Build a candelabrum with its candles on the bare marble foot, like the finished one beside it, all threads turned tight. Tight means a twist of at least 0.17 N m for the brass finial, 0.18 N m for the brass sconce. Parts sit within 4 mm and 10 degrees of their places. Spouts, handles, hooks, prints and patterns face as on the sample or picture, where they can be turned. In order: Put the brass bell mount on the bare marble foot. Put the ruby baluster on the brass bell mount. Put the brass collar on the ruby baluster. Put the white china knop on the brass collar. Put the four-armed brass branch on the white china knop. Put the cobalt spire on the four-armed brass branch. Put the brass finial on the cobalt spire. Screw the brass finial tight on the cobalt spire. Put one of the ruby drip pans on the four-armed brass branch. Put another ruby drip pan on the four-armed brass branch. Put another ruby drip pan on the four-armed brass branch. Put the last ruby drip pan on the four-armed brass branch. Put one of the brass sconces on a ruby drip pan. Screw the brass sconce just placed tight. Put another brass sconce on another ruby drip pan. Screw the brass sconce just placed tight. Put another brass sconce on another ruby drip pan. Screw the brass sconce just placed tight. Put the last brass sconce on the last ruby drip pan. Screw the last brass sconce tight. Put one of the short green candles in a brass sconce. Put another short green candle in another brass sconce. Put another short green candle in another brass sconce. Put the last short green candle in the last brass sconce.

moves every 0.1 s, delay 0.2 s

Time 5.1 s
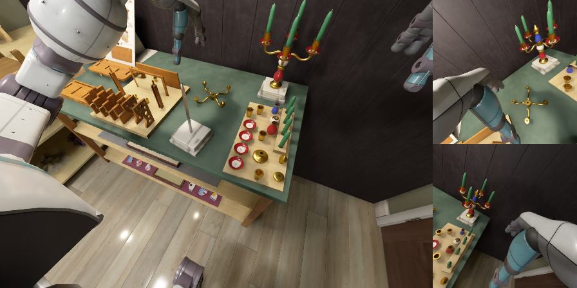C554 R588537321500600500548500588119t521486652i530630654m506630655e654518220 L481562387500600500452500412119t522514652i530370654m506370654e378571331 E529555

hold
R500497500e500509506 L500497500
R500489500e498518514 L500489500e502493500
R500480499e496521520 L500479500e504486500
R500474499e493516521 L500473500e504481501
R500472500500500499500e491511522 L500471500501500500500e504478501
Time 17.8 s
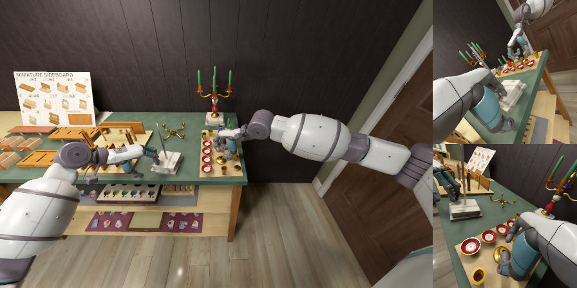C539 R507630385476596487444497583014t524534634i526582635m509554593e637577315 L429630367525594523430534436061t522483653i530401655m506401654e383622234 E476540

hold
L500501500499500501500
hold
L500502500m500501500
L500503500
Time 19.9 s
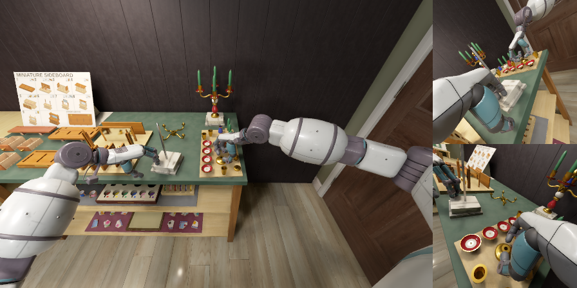C539 R507635386476596487444497583014t524534634i526582635m509554593e636579315 L429630367524594523430533437061t522483653i530401655m505401655e383622234 E476540

R500504501
R500504500
R500504500
R499504501
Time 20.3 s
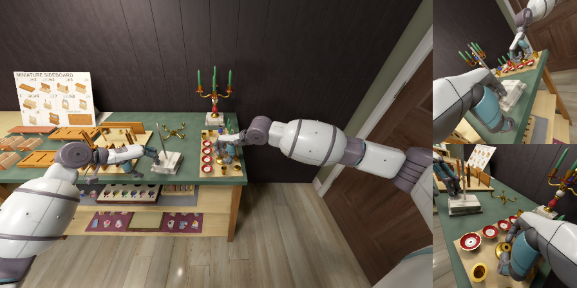C539 R507637386476596487444497583014t524534633i526582635m509554593e636580315 L429630367524594523430533437061t522483653i530401655m505401654e383622234 E476540

R500500501
R500500501 Lm501502500
hold
hold
hold
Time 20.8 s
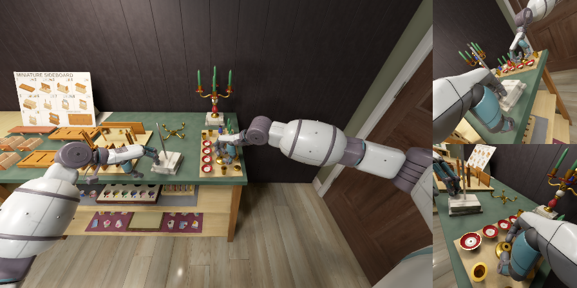C539 R507637385476596487444497583014t525534633i526582635m509554593e636580315 L429630367524594523430533436061t522483653i530401655m506401654e383622234 E476540

hold
R499498500t499500500
R499495500t499502500i500499500
R500494501t500505500i501496501
Ri500496501 Lm500502501
Ri500495500
Ri500495500
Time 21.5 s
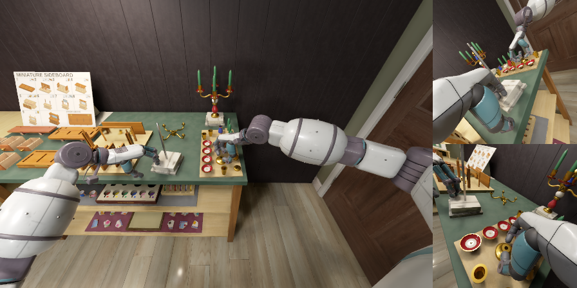C539 R507635385476596487444497583011t524536633i526581635m509554593e636579315 L429630367524594523430533436061t522483653i530401655m506401654e383622234 E476540

Rt500501500i501495500
Rt500501500i501495500
Rt500499499i500499499
Rt500502498i500497498m500500498 Lm499502500
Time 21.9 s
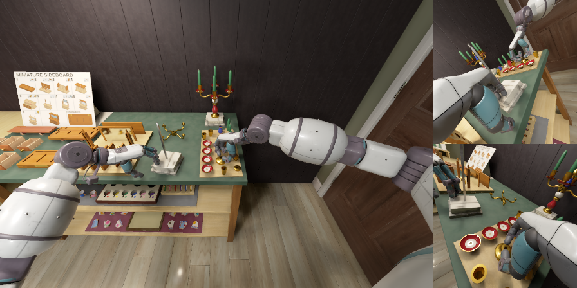C539 R507635386476596487444497583005t524539633i526575636m509554593e636579315 L429630367524594523430533436061t522483653i530401655m506401655e383622234 E476540

Rm500500496
Rt501505499i501496499
Ri501495498m500500496
Rt500504499i500497499m500500496
